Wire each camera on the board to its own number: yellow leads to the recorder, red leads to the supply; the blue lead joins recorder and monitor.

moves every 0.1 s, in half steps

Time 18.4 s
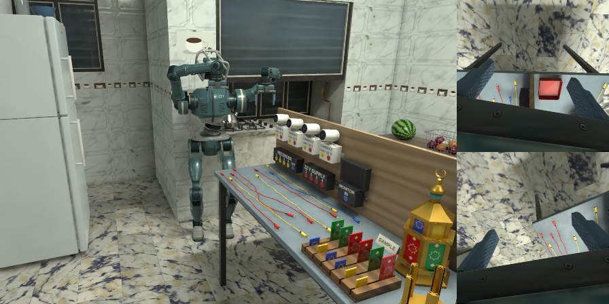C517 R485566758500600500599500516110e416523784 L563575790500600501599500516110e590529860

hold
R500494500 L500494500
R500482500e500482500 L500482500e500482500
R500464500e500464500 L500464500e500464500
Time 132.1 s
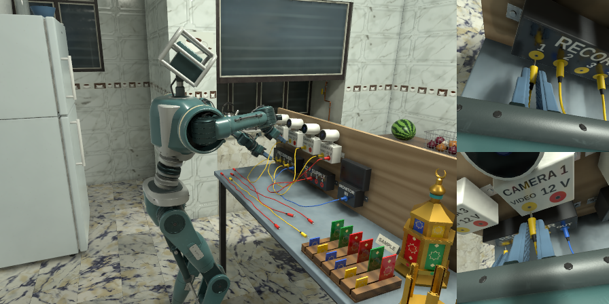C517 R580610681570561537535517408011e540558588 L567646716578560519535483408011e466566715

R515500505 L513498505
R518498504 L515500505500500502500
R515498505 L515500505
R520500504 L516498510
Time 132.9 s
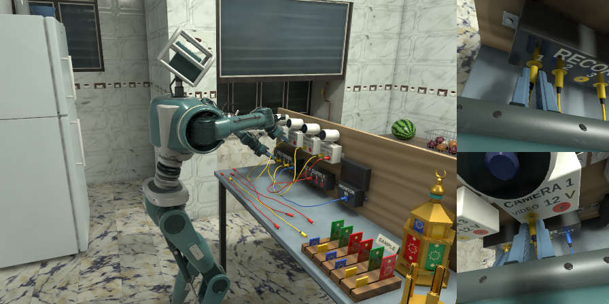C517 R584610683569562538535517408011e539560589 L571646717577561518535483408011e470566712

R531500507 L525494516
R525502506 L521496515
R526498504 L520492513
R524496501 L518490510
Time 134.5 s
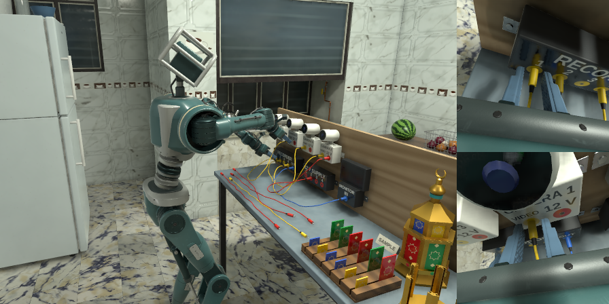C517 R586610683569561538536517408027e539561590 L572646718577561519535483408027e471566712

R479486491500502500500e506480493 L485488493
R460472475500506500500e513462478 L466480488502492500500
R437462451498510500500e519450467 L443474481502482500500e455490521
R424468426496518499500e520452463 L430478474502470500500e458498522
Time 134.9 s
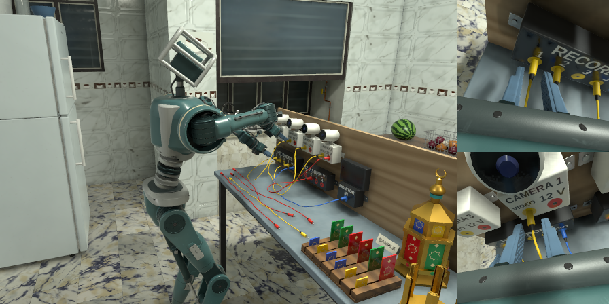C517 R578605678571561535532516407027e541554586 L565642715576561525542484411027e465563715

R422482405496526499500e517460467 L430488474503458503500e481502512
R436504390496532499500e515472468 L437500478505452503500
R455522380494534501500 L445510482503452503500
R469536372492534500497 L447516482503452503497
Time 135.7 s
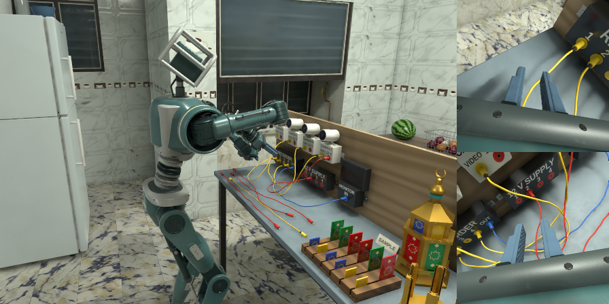C517 R561614629579561497489510401024e550551569 L540644707539561569590491457024e471571711

R499558375493532503500e516508463 L450514483503452505500e536522475
R500562377493532503500e511504468 L448516485501452504500
R500564379493534503500 L450516483501452504500
R497570383493534503500 L450516483501452506497
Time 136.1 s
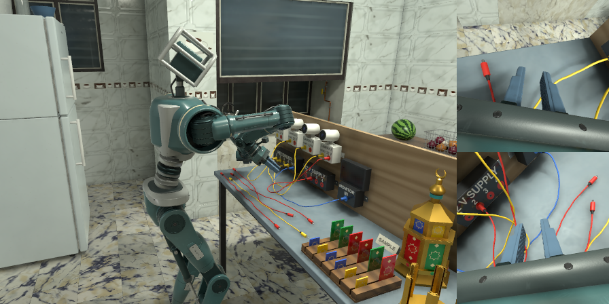C517 R560627602575562477466506406024e554555560 L529647703510561578599495491024e478576706

R498576387495534503500 L450514483499450506497
R496580395495534503497 L450514483499452506500e516520481
R496580405495532503500 L456514484499458504500e520500484
R495570427495526503500 L466510488499468504500e519494486
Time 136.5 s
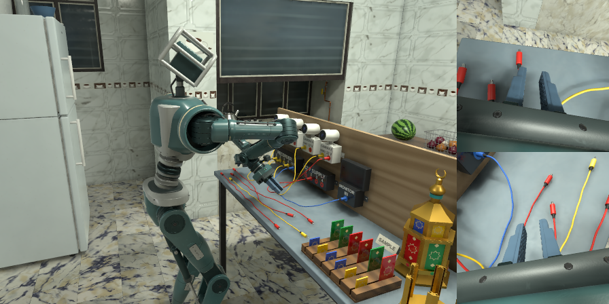C517 R560644580566562457444502417021e556567551 L519650699480561576597499526021e482580702

R498550454498518502500 L477506493500478502500e512492492
R499528477498512502500 L486504497500486500500e507494495
R498512491
hold
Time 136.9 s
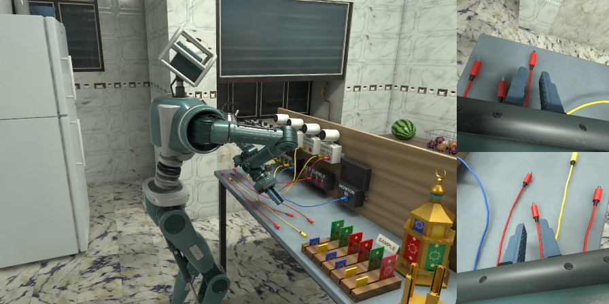C517 R559651573560562450436499423021e556572548 L515651698471561574593500537021e484579701

hold
hold
hold
R507502495 L496504507
R515506487500498498500 L492508519e496486507
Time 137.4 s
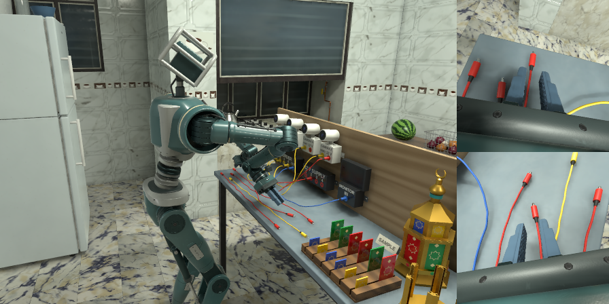C517 R560651572561562450437499423021e556572548 L515652699471561574593500537021e483579701

R526514475 L486514534498498502500e494482511
R534522466 L484520544e484492515
R535530469502498500500 L484530544e483506513
R528534475 L486536534
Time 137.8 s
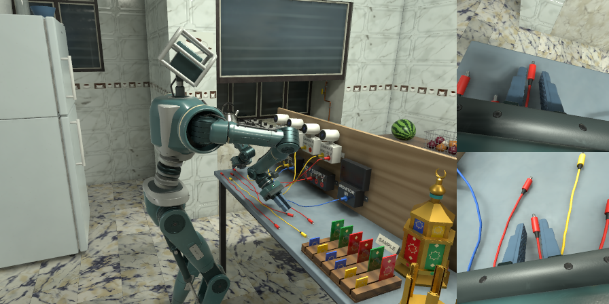C517 R567657566562562451438500422021e556572543 L511657708470562573593501538021e481577704

R518530485 L491532521
R508524493 L496526509
R502518498 L499518504
R500510500 L500510500
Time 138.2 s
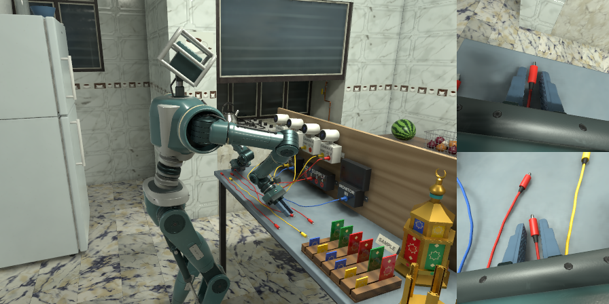C517 R568661564562562451438501422021e556574542 L511661710470561573593500538021e480580703

R500508500500500500500
hold
R500508500500500500479 L500510500498498500479
hold
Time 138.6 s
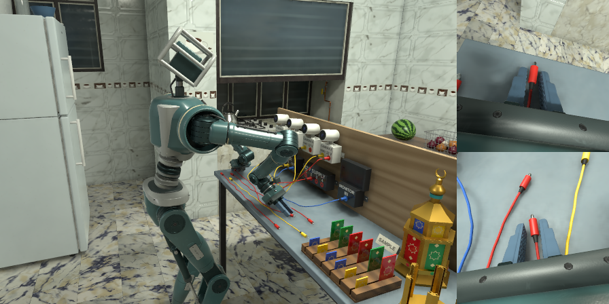C517 R568661564563560451438500422021e556575542 L510661710469561573592501539015e480580703

R500508500502500502500
L502510502
hold
hold
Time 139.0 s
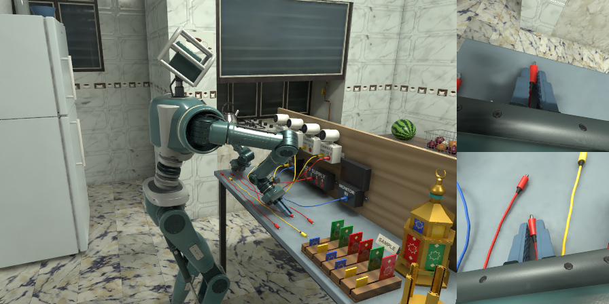C517 R567661564562561450437499422011e556575542 L510661710469561573592501539011e480580703

hold
hold
R506498511504492501500 L502504500498510500500
R505486515504482501500e501492486 L505496497498520500500
R500460518502470498500e504476470 L508478493498532498500
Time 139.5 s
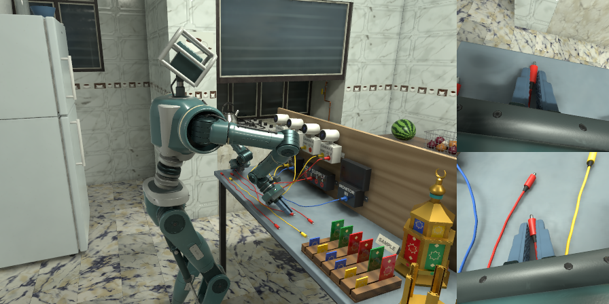C517 R568659566566562457445500417011e556574541 L511660709476562575596501530011e479579704

R495436523502458498500 L511458488498544498500
R493416533503450497500e504446462 L512446482500552498500
R494406546505448497500e501440457 L518442482500554498500
R494404564507450497500 L525432479501556496500
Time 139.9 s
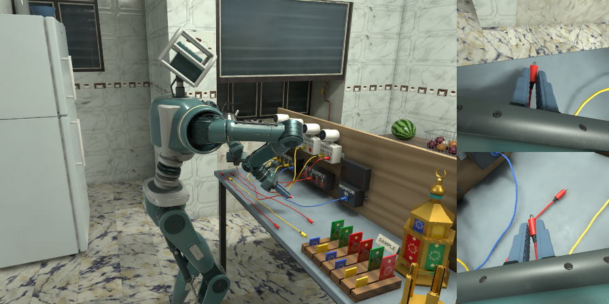C517 R567640574577562485478504403011e557563533 L515648706508562578600498491011e475570709

R492408582509454496500e497456475 L530426474501556496500
R488422602509458496500 L538422465499556494500e458456524
R486444612509462498500 L549420453497554493500e454472525
R481460623508464500500 L561418438497554493500e470476514
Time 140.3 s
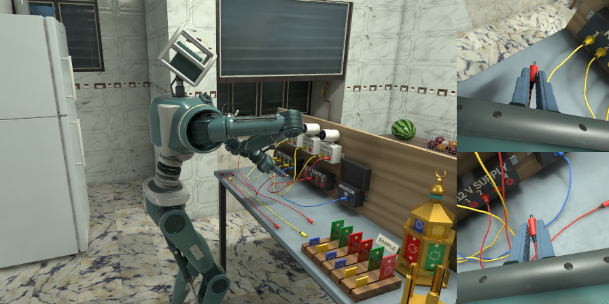C517 R564625596579560513508511401011e557554534 L524631697541562567587493452011e467560714

R483474625508468502500 L568424421497554493500
R493492627508470502500 L575430410495552493500
R504512622506472501500 L578438406495548495500
R524544604506478501500 L585446410495546495500
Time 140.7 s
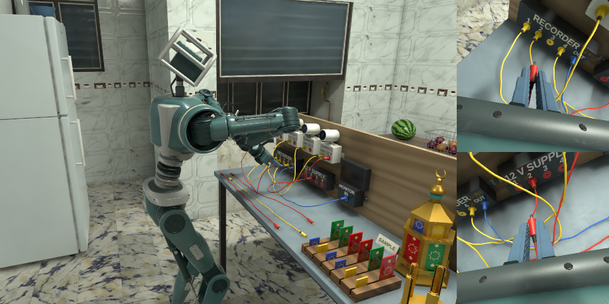C517 R563625623573560532529515406011e556554548 L540616678566561544563488423011e469553713

R546568578506484501500 L595454422495542495500e531468480
R567576558504490501500 L604464447495536497500e529474478
R580570546502494500500 L611476471496530499500e529482478
R584556537 L608490493496522499500
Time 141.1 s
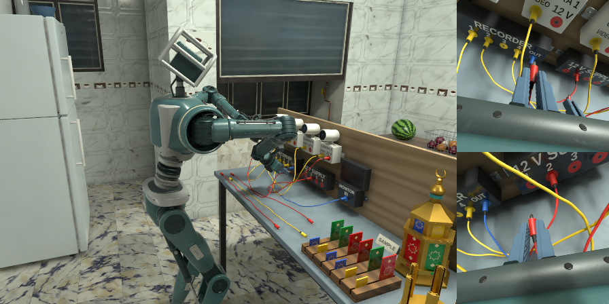C517 R578640636571559539536517408011e556563555 L563610668575561524541485410011e476548708

R582544528 L601498508497516497500
R573532522 L585502514498510498500
R560522517 L568502517498506500500
R543512511 L546502514
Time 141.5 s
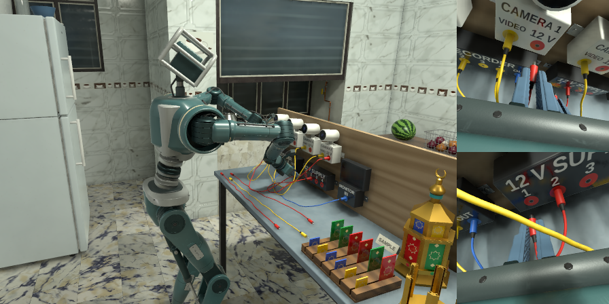C517 R592646641571559538535517408011e554568558 L580610670578561518535483408011e482549704

R523506507 L524500511
R510502502 L509500506
hold
L500502500
hold
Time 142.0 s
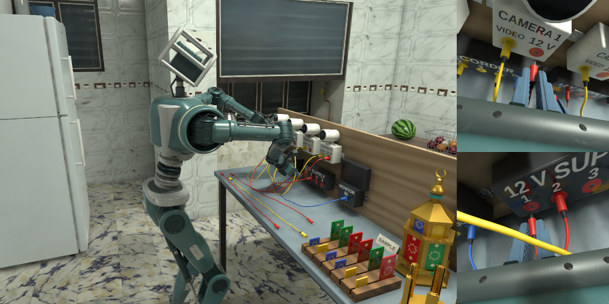C517 R594646642571559538535517408011e554569559 L582610671577561518535483408011e483549703

hold
hold
hold
L500502500
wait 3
R506500501 L505498503500500498500
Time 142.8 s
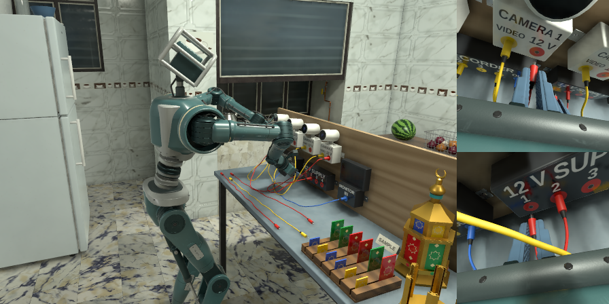C517 R594646641571559538535517408011e554569559 L582610671577561518535483408011e483550703

R512500503 L513498505502500498500
R512500503 L515498505
R512500503 L514500503
R513500505 L515498505
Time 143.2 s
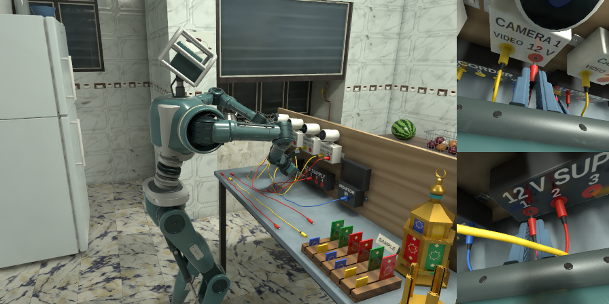C517 R596646642571559538535517408011e554569560 L585610672578560519535483408011e484550702

R517500506498500500500 L517498508
R519498506e497492514 L516498510
R520494504500500498500e498494508 L518498512500500498500
R524494503 L521496515
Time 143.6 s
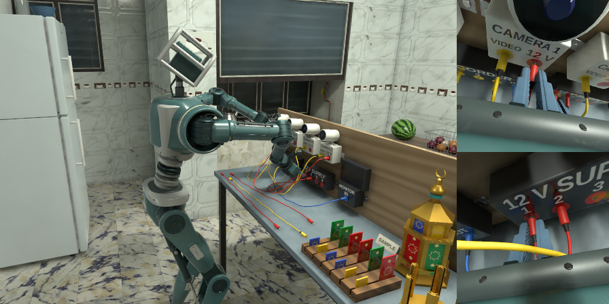C517 R599646643570560538536517408011e553569562 L587610673578561518534483408011e485550701

R528494504 L523496515
R525494506 L525498518
R521496505501502494500
R522494503 L517496514
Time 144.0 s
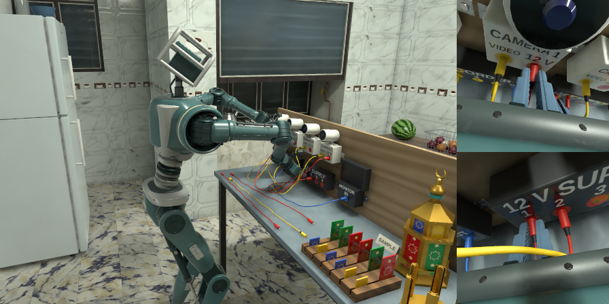C517 R600646643570560538536517408011e553569562 L588610673577561517534483408011e486550700

R522490501 L516494510
R514494501503502497500 L511496506
R506496499500502498500 L505498505
R506498501500502498500 L503498505
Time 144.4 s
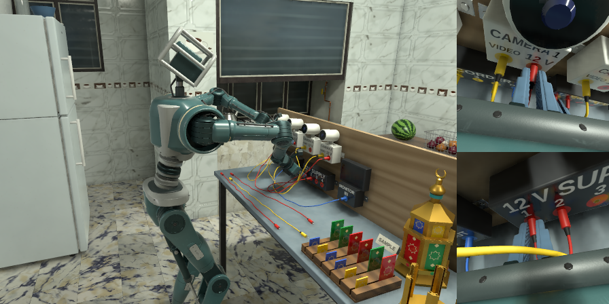C517 R600646643570561538536517408011e553569562 L588610673577561518535483408011e486550700

R506498501
hold
hold
R506498499500502498516 L503498503500498500516
hold
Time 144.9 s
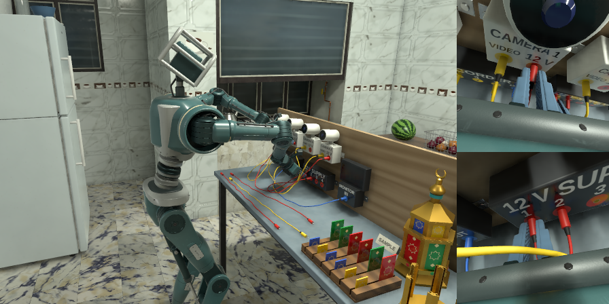C517 R600646643570560538535517408013e553569562 L588610673577561518535483408011e486550700

L503498503500500498500
hold
hold
hold
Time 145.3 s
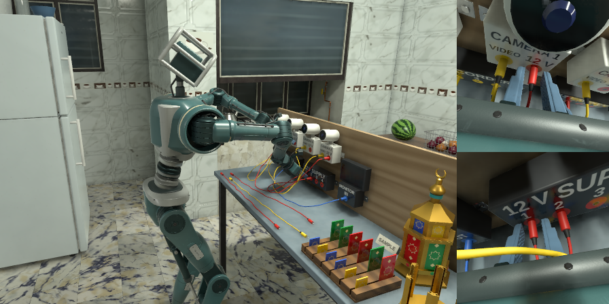C517 R601646643571560538535517408027e553569562 L589609674578560518535483408027e486550700

hold
hold
R492494498 L494496499
R479484493 L482488496
R456468484 L463476490500498500500
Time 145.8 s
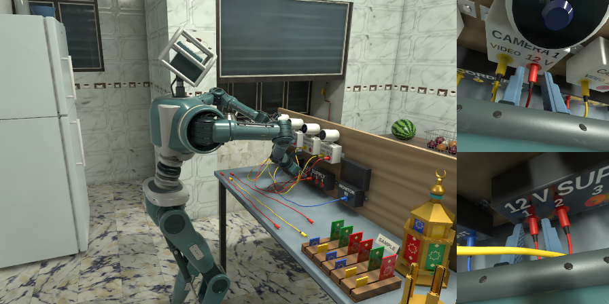C517 R598645643571560538535517408027e554568561 L587608673578560518535483408027e485549701

R430456472 L438468484500496500500e469468518
R408450463e509454467 L414468481502490500500e477476511
R395452457e506458471 L397478484502486500500e460476524
R402450444498506500500e504460470 L389496492502478500500
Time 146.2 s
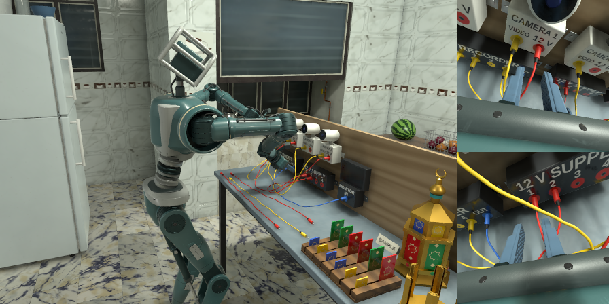C517 R580634635571560538535517408027e556559554 L570602670577560524541484410027e478544706

R422440426498512500500e505456460 L385520501502468502500
R443444406498524500500e503462460 L388536508503462503500
R455464386496538501500 L391550513503456503500
R460492375494550501500 L394560516503452505497
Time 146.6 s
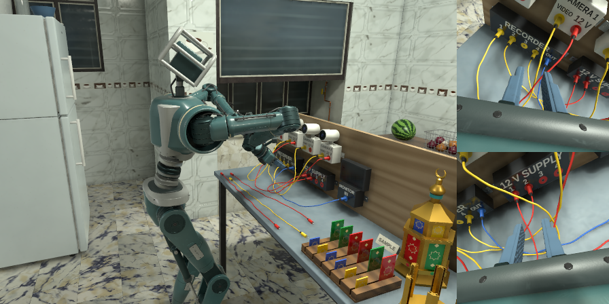C517 R566624616576560525519516403027e556553546 L546609671567560544563486424027e476546707

R461508371492556500500 L398562517503450505500
R459522370492558500497 L402566519503448505500
R460528375494558501500 L408566519503448505500
R463536381493558503500e501538494 L413566516503448507500e534548477
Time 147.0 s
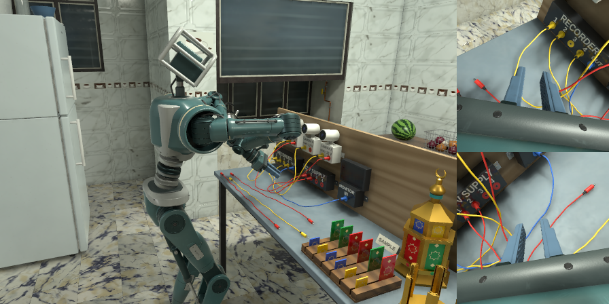C517 R557627589579561490479511403024e557560542 L525622675544561566587490452024e483558704

R464540392493558503500e500516510 L421564515503450507500e537528469
R468542403493558503500e500502518 L430562513501450506500e536516467
R472546412493560505500e499498516 L436562513501448506500e531518470
R476548423495560505500e500506508 L442560512501448506497e524522473
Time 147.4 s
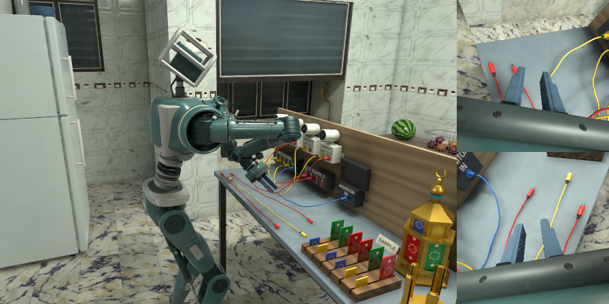C517 R551635568566561456441506420024e557562544 L509635678514561578599495487024e490563697

R480550434495558505500e500526490 L448560511499450504500e516522481
R482554443497556505497 L458558507497452503500e506530491
R486554454497554505500 L466552505497456503500
R491544467499544506500 L474542505497464503500
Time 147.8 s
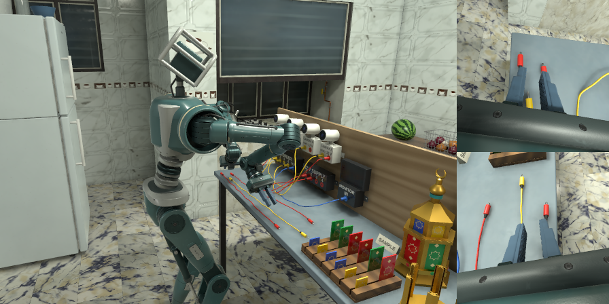C517 R547646555540561432413502450021e557569541 L500647679484561577597498523021e492569695

R494532480499530504500 L483530502499476504500
R496518489500516502500 L492516500500488502500
hold
hold
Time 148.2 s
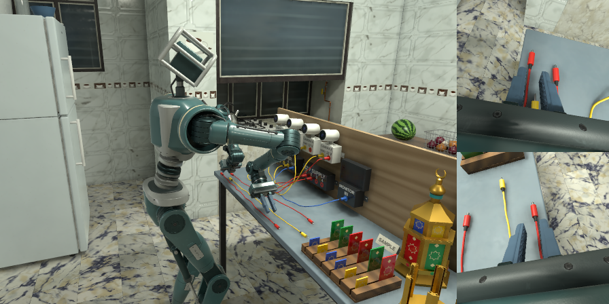C517 R546651552528561426407500464021e556572538 L497652680473561574594499534021e491573695

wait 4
L500498500
hold
hold
hold
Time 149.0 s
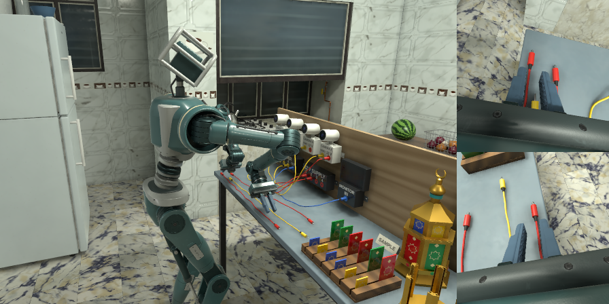C517 R546651552529561426407500464021e556572538 L497651680474561574594499534021e491573695

R504502493 L498504510500498500500
R506508481 L492508519
R512516466 L484514533500496502500
R514522454 L480520543
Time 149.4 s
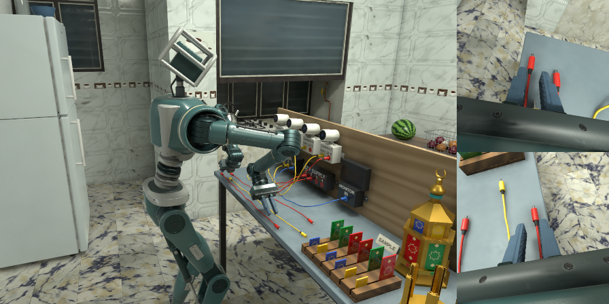C517 R547653548528561426407500464021e556572535 L495653684472561574594500535021e488573698

R514528454502500498500 L483528541498498500500
R512534466 L487534532
R509532479500500500500 L491532521
R505526489 L495526511
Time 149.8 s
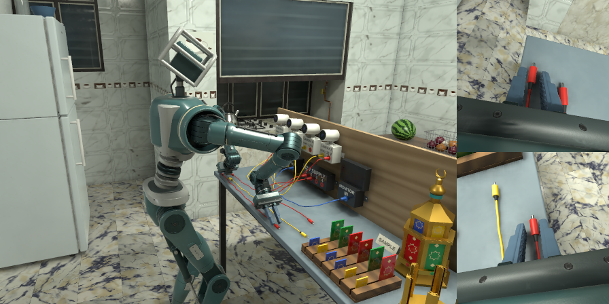C517 R550659541529562427407500464021e555574529 L492659691471562573593500536021e484575701

R501518496 L499518504
R500510500 L500510500
hold
R500510500502500500479 L500510500498500500479
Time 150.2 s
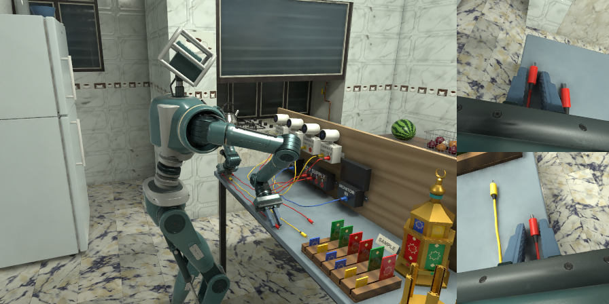C517 R550661540529561426407500464021e555576530 L492661691471561574593500536021e485576700

hold
L502510500
hold
hold
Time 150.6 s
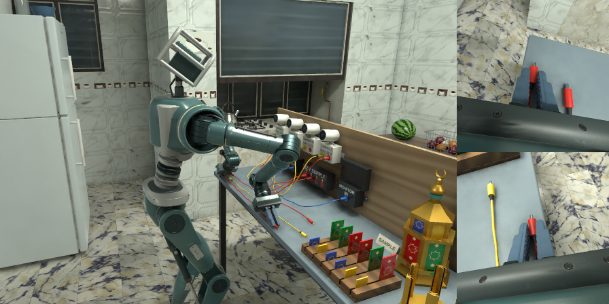C517 R549661540528561426407499464011e555576530 L491661691471561574593501537011e485577700

hold
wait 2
R509502506504492499500 L508502500498508498500
R508492510502484498500 L511490496498516498500
R505470515502472498500e506470510 L517466487498532498500
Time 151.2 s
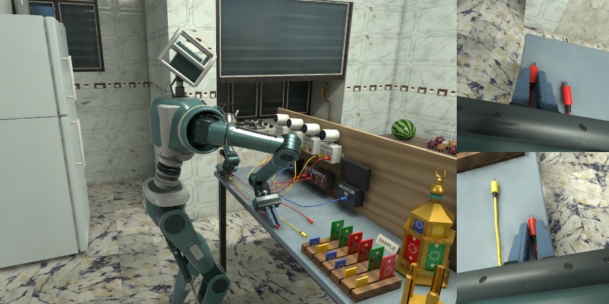C517 R550660541532561428409500459011e555575530 L493660691475561575595500531011e485576701

R498448518500460498500 L521440478500544498500
R501432525500454498500 L534420468500550498500e521438488
R506422530500450498500 L547408461500550498500e524426483
R514412540501450496500 L564408452501546496500
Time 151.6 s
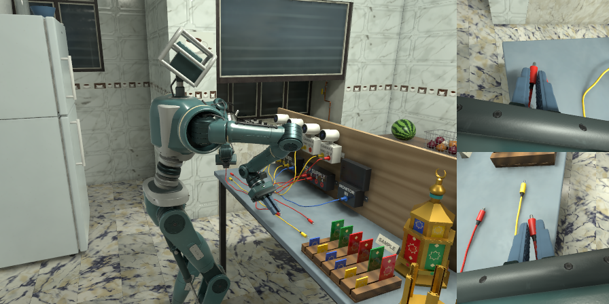C517 R550646546555562444427502431011e557564532 L500644684504562578600498496011e488563699

R521410552503450495500 L576414445501542494500
R530420568505450495500 L585424437501540494500
R540434580505450495500 L591436430499538496500
R547448596505448495500 L595446422499538496500
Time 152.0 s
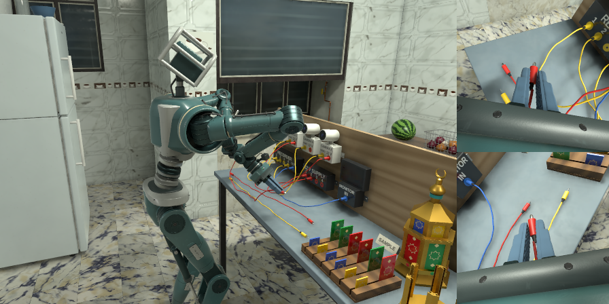C517 R556629560573561470457507410011e556548533 L517627671529562573594495467011e494550692

R550460607505448497500e493464494 L598454419499538496500
R552472610506448499500e495504468 L598458419497538495500
R555484606508448500500e499524451 L600460419497536495500
R557506596509448498500e501544447 L601462422497536495500
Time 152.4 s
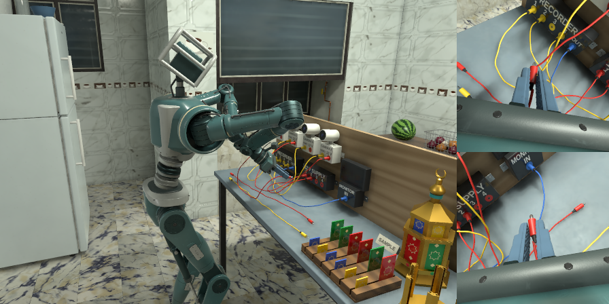C517 R567623583579561502494511401011e555546528 L539618654550561561581491442011e499544682

R557526586509450498500e500564445 L605466425497538495500
R558552570508454500500e496580444 L607470433495538495500
R566572555506458501500e493580456 L611474442495538495500e502492490
R575574543504472501500e497560485 L613480459497538497500e502494492
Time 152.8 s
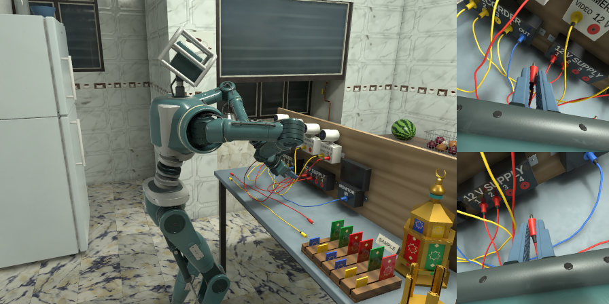C517 R580632599574560532528515405011e554561519 L562611639567561543562487423011e501540676

R578564536504484501500e503538515 L612488475497538497500
R579552532 L606494492495532497500
R576544527 L597500505497528497500
R567530523 L584502510497520497500
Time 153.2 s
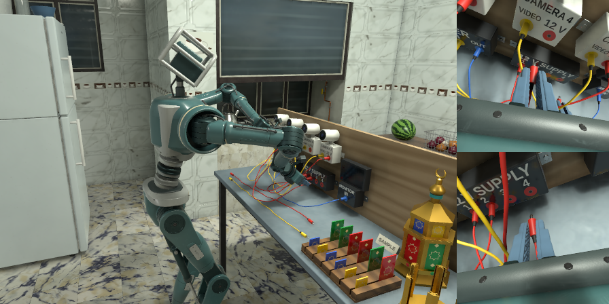C517 R597643607571559538536517408011e555567524 L585609636576560524541484410011e502543675

R556518516 L567502513498514500500
R535510510 L543504511
R519506506 L523504509498502500500
L509502506
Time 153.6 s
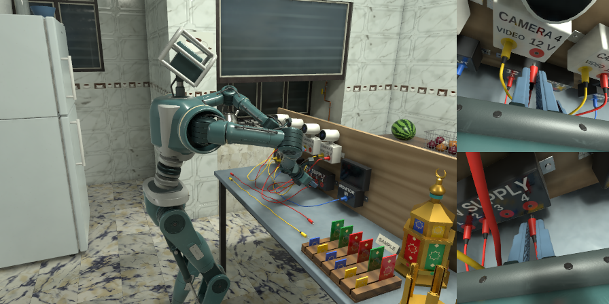C517 R605646609571559538535517408011e556569529 L595609637578560519535483408011e503546675

hold
hold
hold
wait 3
L500502500
